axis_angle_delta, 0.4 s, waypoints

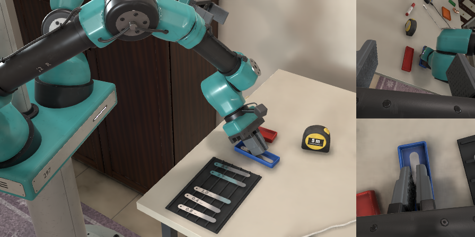R 661 74 28, 65 -22 -72, -32 -95 0, 7. L 465 286 275, 93 -21 -29, -12 -94 32, 94. Camera 860 -926 873, -32 74 -59, 93 37 -3

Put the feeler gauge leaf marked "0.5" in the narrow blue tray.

right position: -0.1 0.0 3.9; gripper: 1.2
